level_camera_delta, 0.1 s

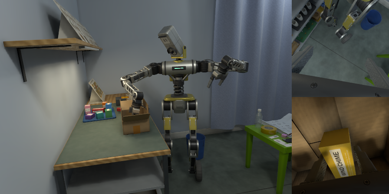R -130 513 1346, -28 96 -5, 16 0 -99, 55. L 496 280 1425, -25 87 44, 87 0 50, 110. Base. Camera 556, -1 23 97, 100 6 0

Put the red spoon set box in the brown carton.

R500477500500500500509 L500501500500500500500 B500500500
